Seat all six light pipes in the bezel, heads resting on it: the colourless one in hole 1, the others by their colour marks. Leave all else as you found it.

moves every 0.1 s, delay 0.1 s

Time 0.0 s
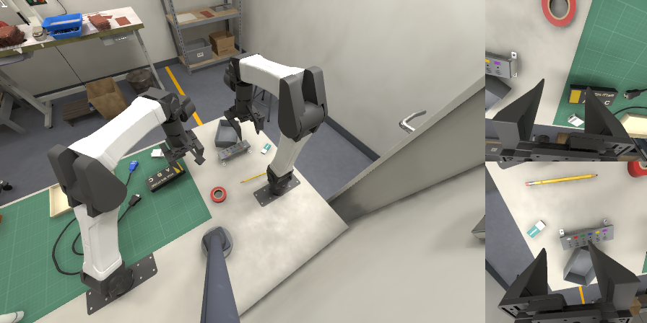C557 R508627362500600499414500448075 L455633331501600499414500449075

hold
R496502505500502500500 L495500497
R490505512499506500500 L488499493
R480509522498511500500 L478498485
R470513530497517501500 L468496480
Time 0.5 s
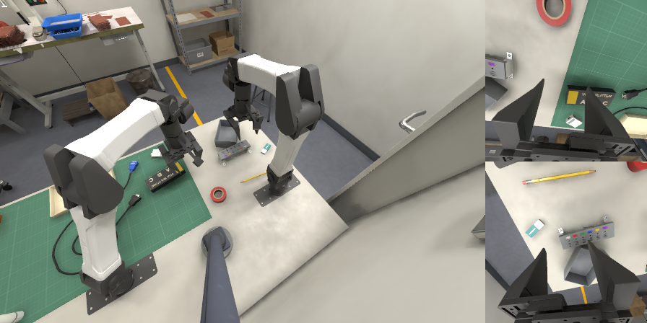C557 R505629366501600497411500454075 L451634328500600497414499449075

R464515536497521500500 L462495477
R462515538495523499500 L461495475
R463515539495522499500 L462497475
R464515538495521498500 L461498477
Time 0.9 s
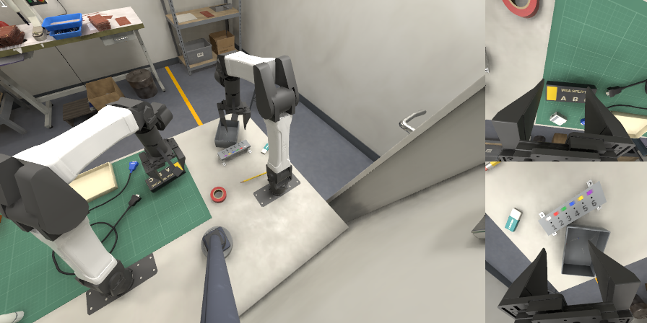C557 R490635381499600493402498481075 L437633319500600499414500449075

R469514532495519498500 L464499481
R477512522496514498500 L472498485
R487508510496508499500 L483498490
hold
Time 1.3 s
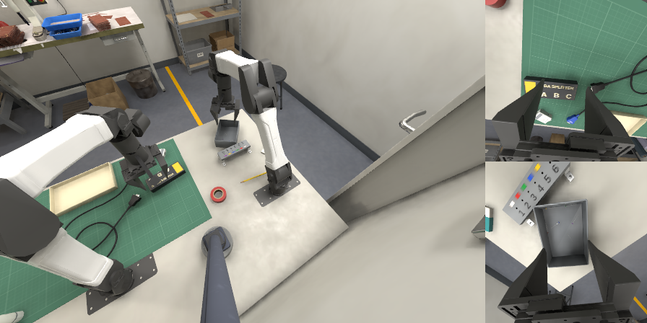C557 R481639390499599490400499500075 L425633313500600498414499449075

L497499498
hold
hold
R499502499499502499460
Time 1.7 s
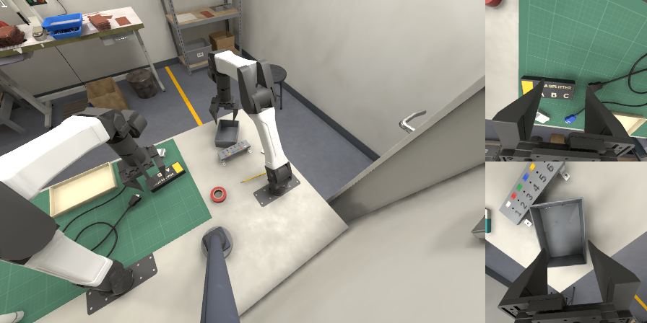C557 R481639391499599489400499501075 L425633313500600498414499449075

R498501497502508498460
R498501495505516497460
R497501490509528497467
R495499488512538498500
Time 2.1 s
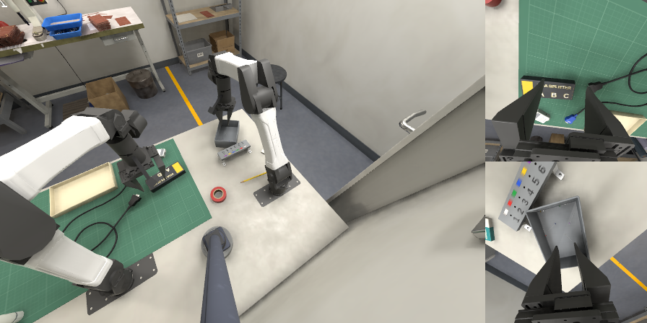C557 R480641389501600494402503521012 L425633313500600498414499449075

R494500487513541499500
R494503488512537500500
R495505490509526501500
R497505492505514501500
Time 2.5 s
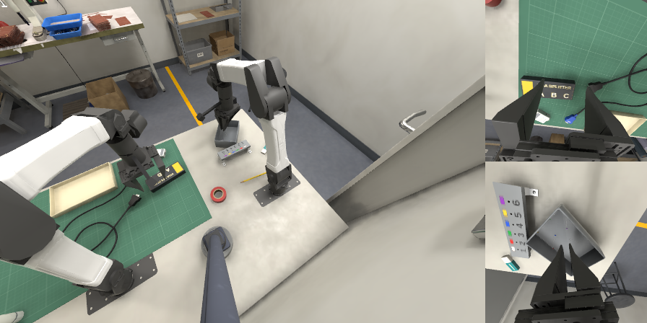C557 R477642384503600507424497565012 L425633313500600498414499449075

R499502496503506501500
hold
hold
R499498500
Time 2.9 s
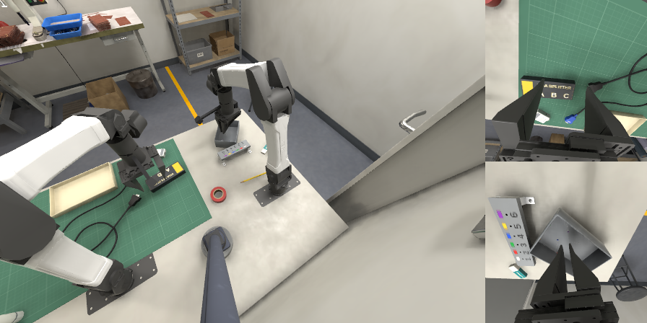C557 R477643383503600509427496569012 L425633313500600498414499449075

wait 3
R499503500500500500500
R498510500
R498522500
R499532500
R500535499
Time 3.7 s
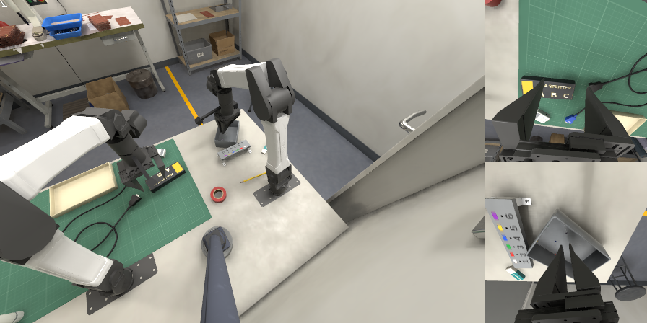C557 R477647384502600510427495568012 L425633313500600498414499449075

R501532499
R501523499
R500515499
R500509499
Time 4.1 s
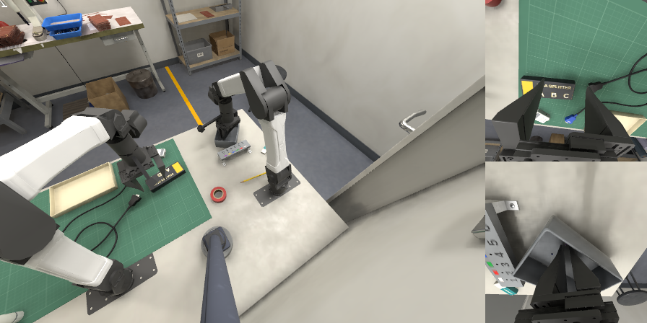C557 R476657384502600509427495568012 L425633313500600498414499449075

hold
hold
R500507499499501499497
hold
R501508498499500499497
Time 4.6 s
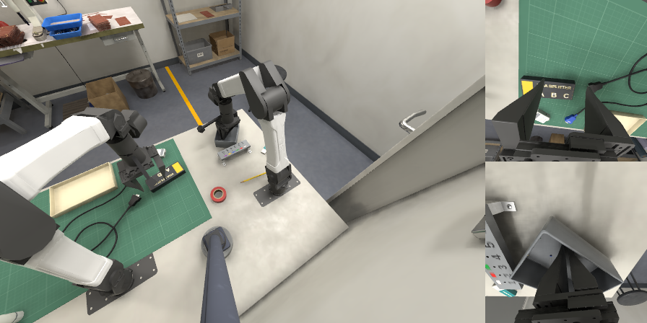C557 R476657384502600510428495569007 L425633313500600498414499449075

hold
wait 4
R501496499500500500500
R500483501
R499468500501500500500
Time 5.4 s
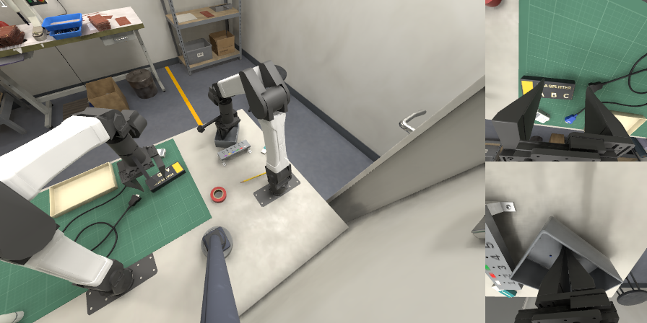C557 R476656384502600509428495569003 L425633313500600498414499449075

R499457502503500501500
R509454502505503499500
R521460501507505496500
R539474496510508491500
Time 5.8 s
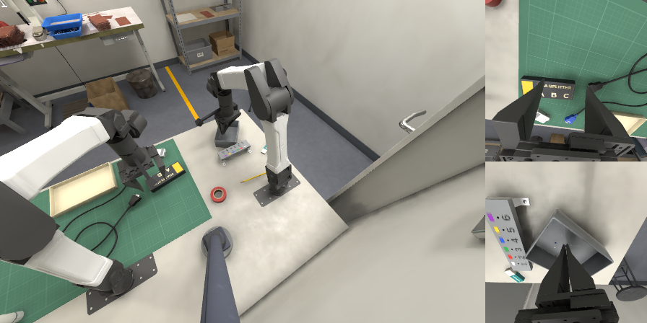C557 R479643384505599511429496570003 L425633313500600498414499449075

R555486494512511487500
R566494491513512484500
R565497492514512484500
R557502492514511485500
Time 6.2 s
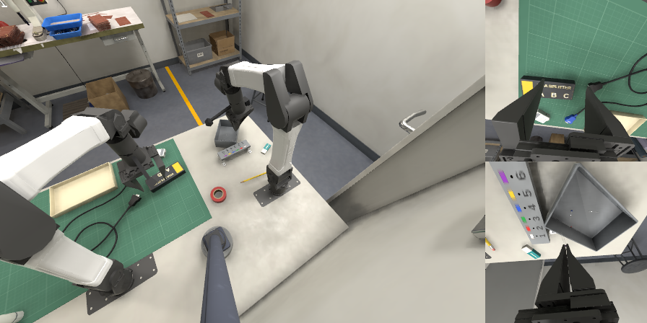C557 R500637381525594524438496578003 L425633313500600498414499449075

R547509493512509488500
R528518494508506492500
R511524496504503495500
R501522499
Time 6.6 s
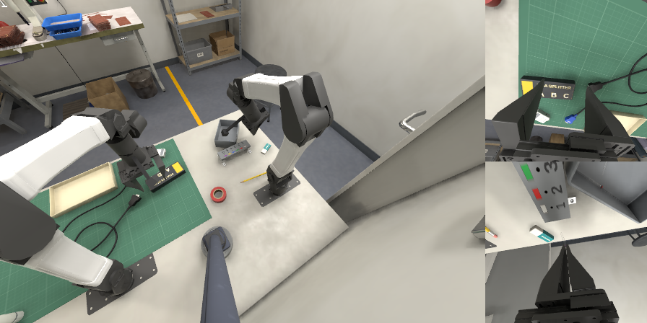C557 R515642378541585532445495583003 L425633313500600498414499449075

R497518500
R498511499
hold
hold
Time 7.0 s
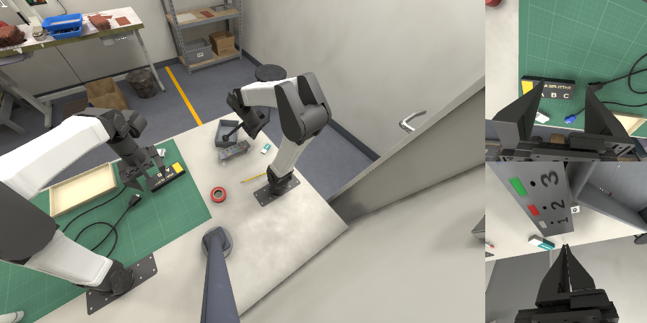C557 R514647378542585533445494584003 L425633313500600498414499449075

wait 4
R501504496499500498500
R500505492498500498500
R495502492498500500500
R491497494498500503500
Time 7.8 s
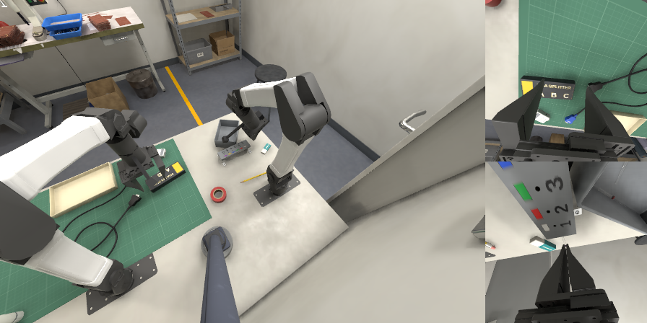C557 R514648376542585532445495584003 L425633313500600498414499449075

R491493495495500509500
R492490498492500514500
R489490498490498520500
R487492499490498522500
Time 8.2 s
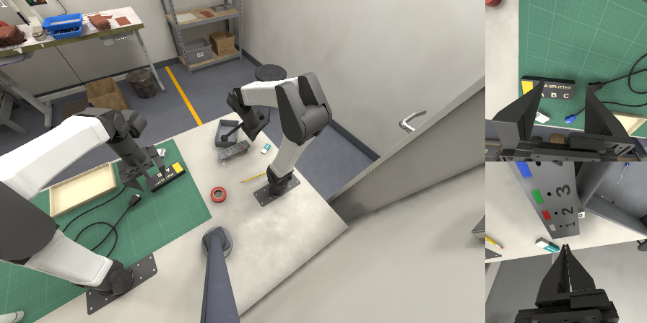C557 R513646375533591525446497584003 L425633313500600498414499449075

R489496499491499518500
R491498500493499513500
R494499501496499508500
hold
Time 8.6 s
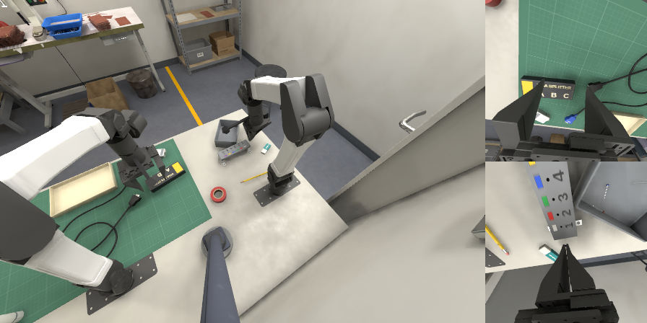C557 R510645374514598515445495584003 L425633313500600498414499449075

R496500501
hold
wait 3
R499496502500500501500
R502492503501500500500
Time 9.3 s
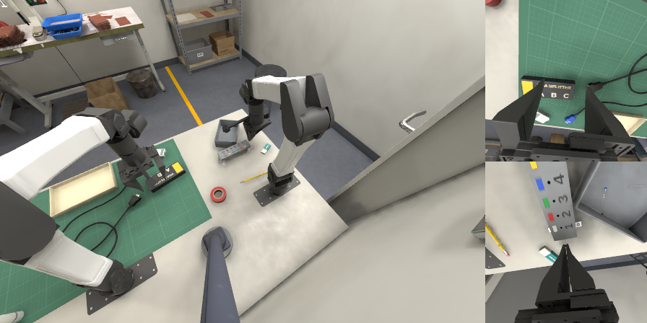C557 R510645374513598514445495584003 L425633313500600498414499449075

R503486503
R502482503501499501500
R495480500503493500500
R486482496504485499500
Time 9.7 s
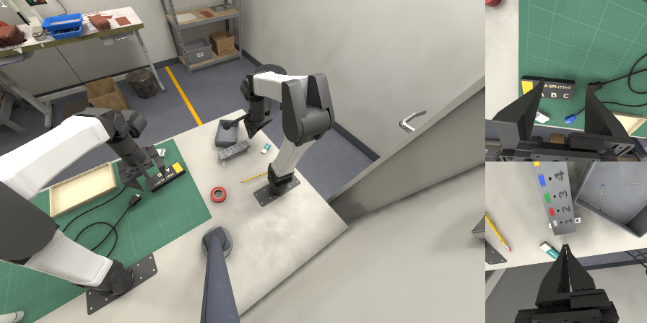C557 R510640374513598515443495582003 L425633313500600498414499449075

R478489490505476499500
R471495486506468498500
R466499483507464498500
R465502481507462497500
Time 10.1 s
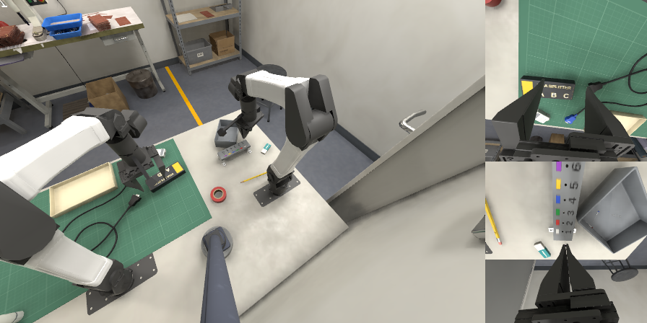C557 R499637369507596526416491554003 L425633313500600498414499449075

R467504480506463497500
R468505479506462496500
R468504478507463497500
R469503477507465497500
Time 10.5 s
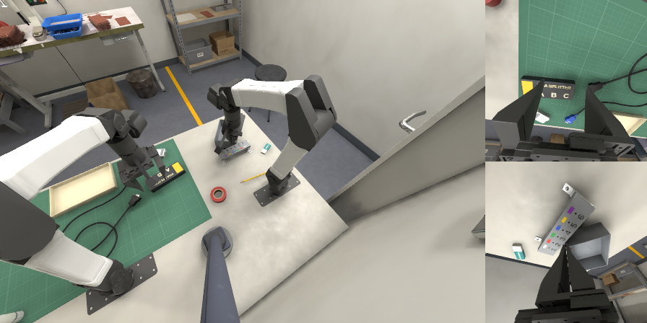C557 R483638360493593536400492500003 L425633313500600498414499449075

R476502482506472497500
R485503489504479496500
R493504494502486496500
R498504497500492496500
